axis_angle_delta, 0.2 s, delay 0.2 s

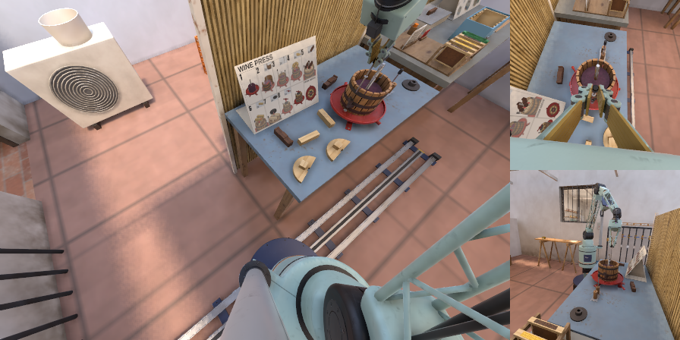R 808 191 1070, 51 -20 -84, -39 -92 -1, 14. Base. Head 31 64. Camera 33 242 1445, 38 23 -90, 51 -86 0

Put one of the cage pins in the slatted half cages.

position: -0.3 0.1 -2.6; rotation: 0.69 0.40 0.60 0.6; gripper: 0.7
base: 0.0 0.0 0.0
